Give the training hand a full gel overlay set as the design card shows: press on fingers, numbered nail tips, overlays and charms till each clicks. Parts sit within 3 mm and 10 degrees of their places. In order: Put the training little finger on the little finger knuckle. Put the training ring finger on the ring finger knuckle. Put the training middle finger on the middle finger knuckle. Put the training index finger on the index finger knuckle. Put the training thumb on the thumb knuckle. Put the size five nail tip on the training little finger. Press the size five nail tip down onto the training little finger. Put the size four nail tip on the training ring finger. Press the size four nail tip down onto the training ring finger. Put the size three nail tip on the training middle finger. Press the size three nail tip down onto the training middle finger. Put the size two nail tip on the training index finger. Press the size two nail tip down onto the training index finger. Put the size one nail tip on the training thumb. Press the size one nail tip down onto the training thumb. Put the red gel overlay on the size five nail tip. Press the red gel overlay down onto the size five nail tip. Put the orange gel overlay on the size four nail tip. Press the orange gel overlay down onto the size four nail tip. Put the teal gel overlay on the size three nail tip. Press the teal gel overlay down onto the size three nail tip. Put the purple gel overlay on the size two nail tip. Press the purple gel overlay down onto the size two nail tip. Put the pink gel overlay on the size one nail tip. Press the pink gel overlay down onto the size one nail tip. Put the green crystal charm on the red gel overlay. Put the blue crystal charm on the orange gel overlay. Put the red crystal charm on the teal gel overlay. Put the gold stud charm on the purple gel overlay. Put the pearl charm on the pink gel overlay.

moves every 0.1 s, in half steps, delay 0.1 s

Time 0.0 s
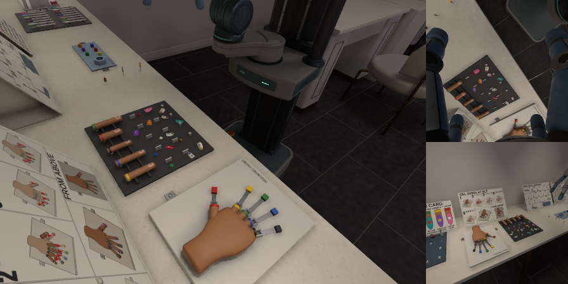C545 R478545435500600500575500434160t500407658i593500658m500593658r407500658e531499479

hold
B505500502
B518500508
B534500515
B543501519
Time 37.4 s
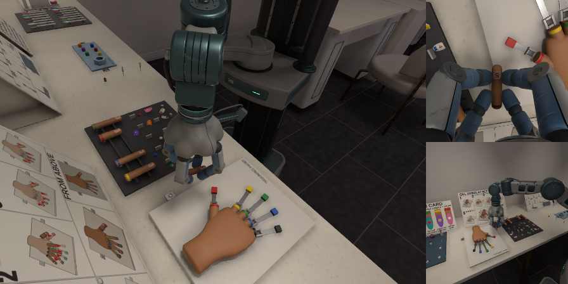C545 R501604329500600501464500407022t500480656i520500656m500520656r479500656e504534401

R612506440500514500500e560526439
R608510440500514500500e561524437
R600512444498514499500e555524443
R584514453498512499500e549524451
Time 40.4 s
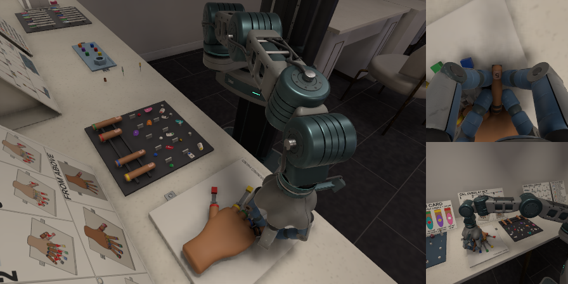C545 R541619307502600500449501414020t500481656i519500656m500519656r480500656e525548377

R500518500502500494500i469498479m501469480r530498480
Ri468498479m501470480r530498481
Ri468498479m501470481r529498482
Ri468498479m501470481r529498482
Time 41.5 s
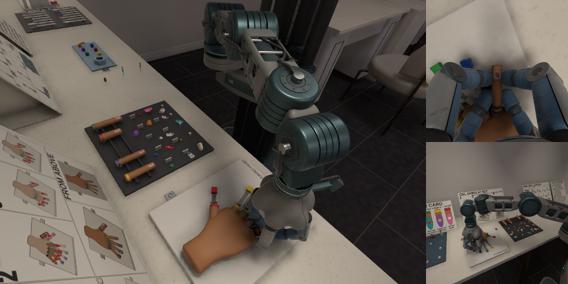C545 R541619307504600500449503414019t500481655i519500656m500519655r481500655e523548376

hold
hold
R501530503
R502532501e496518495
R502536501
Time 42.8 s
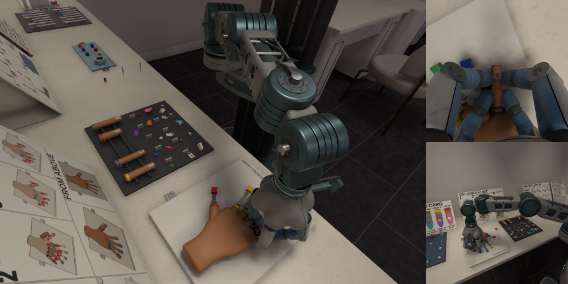C545 R541619307505600501448503415020t500480655i520500656m500520655r481500654e523548376

R498458503t500497500i503500500m500503500r497500500
R478436514498494499500t500498499i502500499
R450434529497492501500t500497500i503500500m500502500r498500500
R420448545497490501500t500496501i504500500m500504501r496500501e442480550
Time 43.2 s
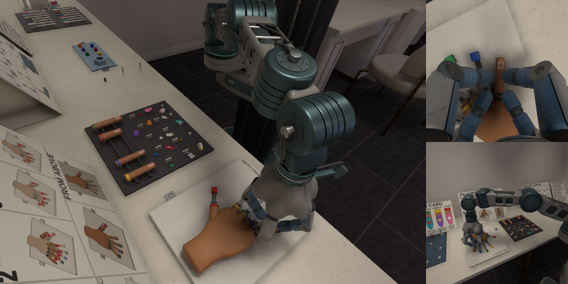C545 R539610309505600501451503413027t500477655i523500656m500523656r478500655e522543377

R400460556497486501500t500496502i504500501m500504501r495500502e431490564
R388474563496484502500t500496502i503500501m500504502
R386482566496484502500i502500501m500503501r497500502
R388488567496484502500
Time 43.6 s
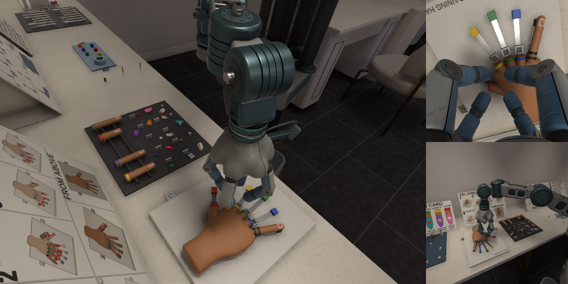C545 R518602320504600497459499409035t500473657i527500657m500527657r473500656e509540390

R386492566496482502500i501500500r498500501
R386498566496482502500
R386502566496484502500i501500500
R386506566497484501500
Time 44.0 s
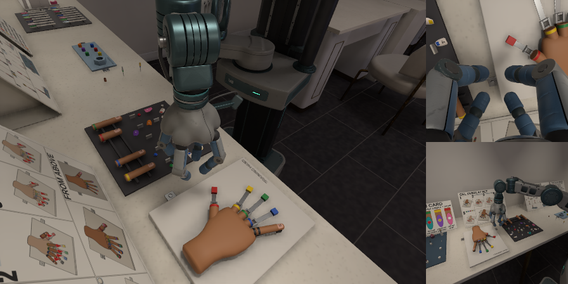C545 R494600334503600494471495404037t500472657i528500657m500528657r472500657e496543406

R387508564496484499500
R395514560496486499500
R407518553496488502500
R425522544497490501500
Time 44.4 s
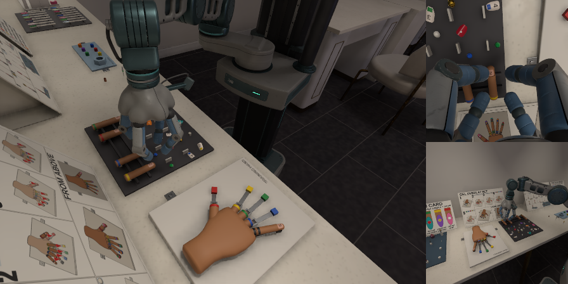C545 R472602347503600491482491402037t500472657i528500657m500528657r472500657e485545419

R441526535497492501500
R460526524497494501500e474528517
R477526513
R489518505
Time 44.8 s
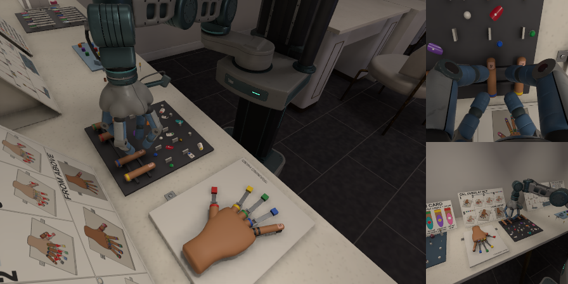C545 R460607354503599489488489401037t500472657i528500657m500528657r472500657e479551425

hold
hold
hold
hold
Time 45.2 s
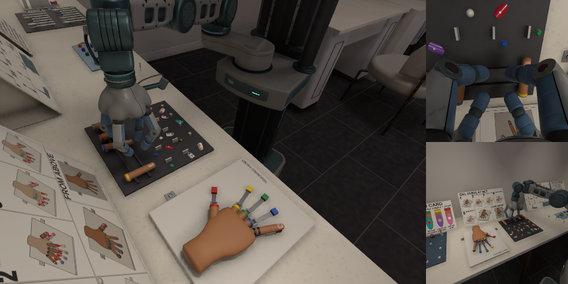C545 R460609354503599489488489401037t500472657i528500657m500528657r472500657e478553426

hold
R514496486507496504500
R527494470512492511500
R541494457517488514500
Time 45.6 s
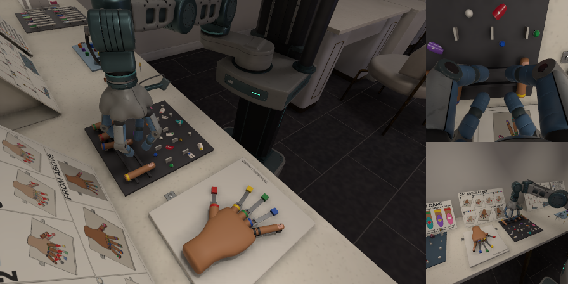C545 R461608352501600491490492401037t500472657i528500657m500528657r471500657e478553424

R542496458518488517500
R535498466516490516500
R525500473511492512500e516520448
R513500484506496506500
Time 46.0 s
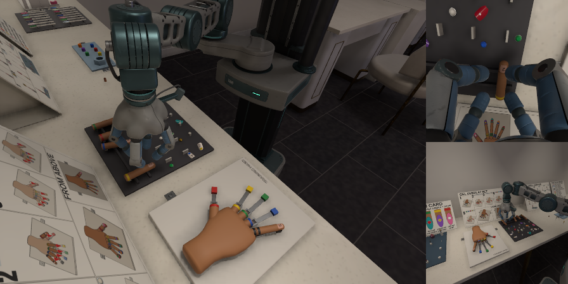C545 R469608345491600503498502400037t500472657i528500657m500528657r471500657e484559411

hold
hold
hold
R485500512498502496500
